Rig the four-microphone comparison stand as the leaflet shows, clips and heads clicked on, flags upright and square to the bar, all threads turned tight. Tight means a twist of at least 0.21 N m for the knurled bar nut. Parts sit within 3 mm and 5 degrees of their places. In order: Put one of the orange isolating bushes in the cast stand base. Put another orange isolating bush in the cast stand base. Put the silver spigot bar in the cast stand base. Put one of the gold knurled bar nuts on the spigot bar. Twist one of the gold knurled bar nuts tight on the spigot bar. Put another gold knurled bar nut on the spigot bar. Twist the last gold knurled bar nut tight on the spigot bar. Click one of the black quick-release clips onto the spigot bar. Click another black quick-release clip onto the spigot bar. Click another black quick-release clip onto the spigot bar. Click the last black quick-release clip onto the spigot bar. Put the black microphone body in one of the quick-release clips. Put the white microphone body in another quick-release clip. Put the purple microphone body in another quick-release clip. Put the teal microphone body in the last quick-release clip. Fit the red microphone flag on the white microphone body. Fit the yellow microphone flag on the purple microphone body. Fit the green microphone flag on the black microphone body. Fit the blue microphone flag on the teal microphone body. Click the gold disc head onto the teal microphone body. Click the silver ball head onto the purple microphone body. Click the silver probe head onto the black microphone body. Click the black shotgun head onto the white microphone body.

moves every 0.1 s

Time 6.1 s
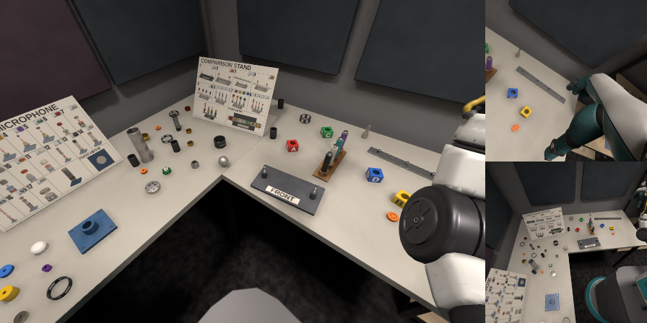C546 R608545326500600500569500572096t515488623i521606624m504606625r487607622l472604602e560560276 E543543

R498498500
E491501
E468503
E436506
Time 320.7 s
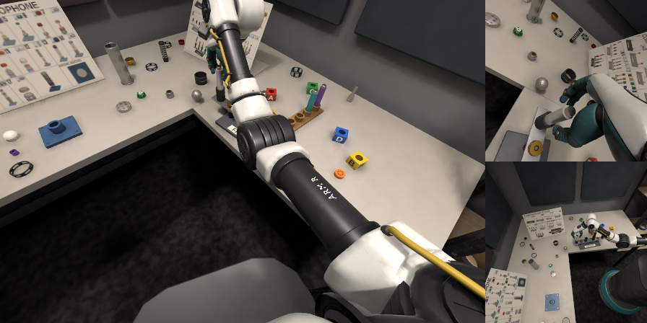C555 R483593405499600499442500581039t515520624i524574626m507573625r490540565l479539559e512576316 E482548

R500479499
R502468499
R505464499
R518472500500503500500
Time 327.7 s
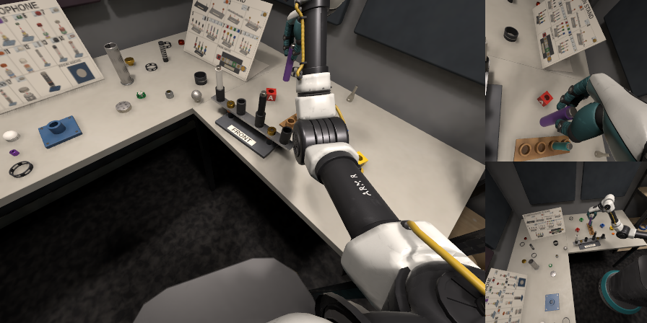C555 R534573398501600500475500597014t514531624i524558626m506561625r490543556l478542550e539580320 E482548

R443498480500494501500
R443498480499494501500
R444499480500495500500
R449506481500495500500
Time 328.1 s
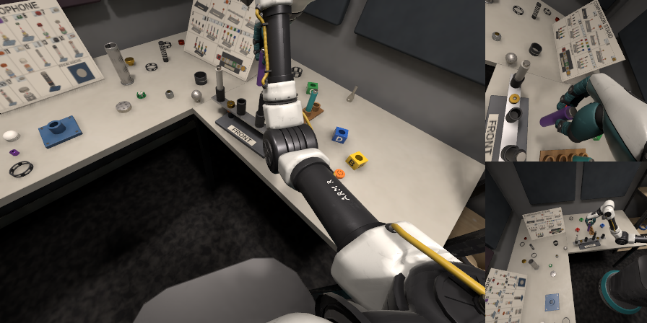C555 R513573391500600500468500595014t514531624i524558626m506561625r490543556l478542550e523582317 E482548

R458514484500496500500
R475522490
R490523496
R499515499
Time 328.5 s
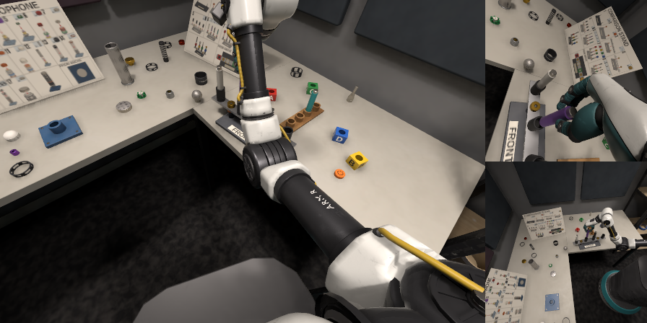C555 R502580388500600500465500593014t514531624i524558626m506561625r490543556l478542550e516588311 E482548

hold
hold
R499498498
hold
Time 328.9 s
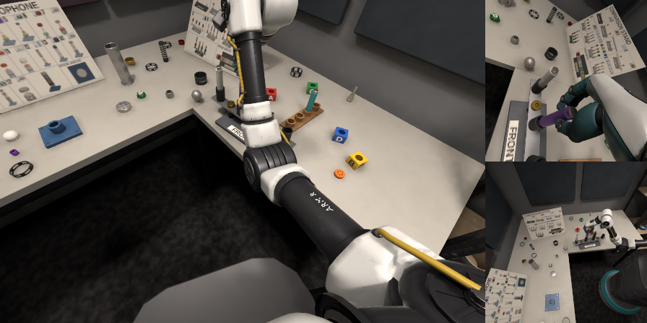C555 R502582388500600500465500594014t514531624i524558626m506561625r490543556l478542550e516589311 E482548

hold
R498502499
R497505498501500499500
R497506498
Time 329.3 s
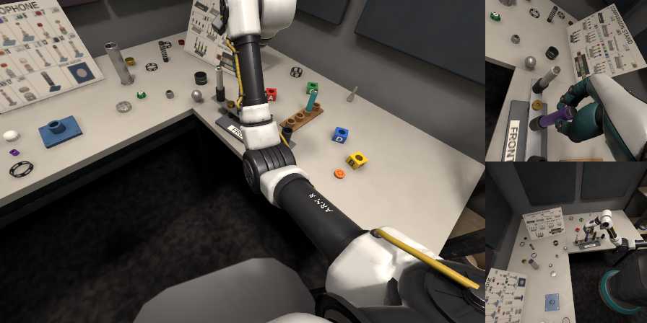C555 R502584388500600500464500593014t514531624i524558626m506561625r490543556l478542550e515590310 E482548

R499503498
R500503499
R500505499
R499508499
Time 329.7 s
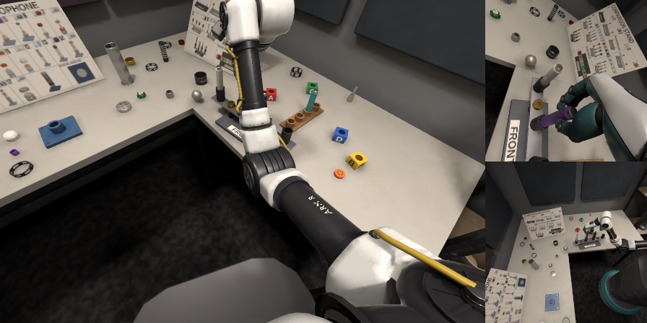C555 R502586388501600500464500593014t514531624i524558626m506561625r490543556l478542550e515592309 E482548

R499511498
R499512498
R499512499
R499509499
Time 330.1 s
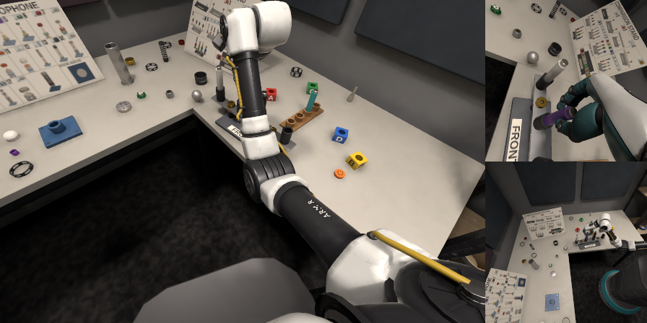C555 R502592388501600500465500593014t514531624i524558626m506561625r490543556l478542550e516595307 E482548

R499505499
R500502498
R500502498
hold
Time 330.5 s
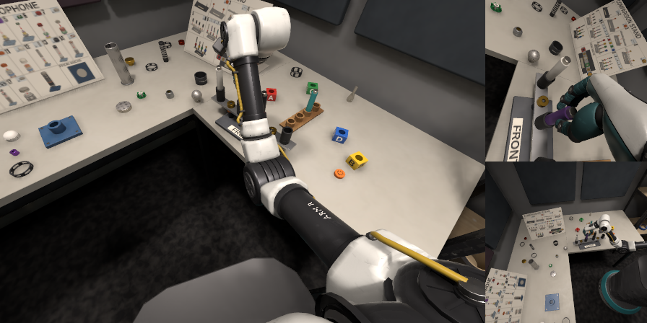C555 R502593388501600501465500593014t514531624i524558626m506561625r490543556l478542550e516597306 E482548

R499499499
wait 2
R499499499t501509498i499495498m500496498
Rt500501500i500500501m500499500
Rt500498500i500502500m500502500
Rt500496500i500504500m500504500
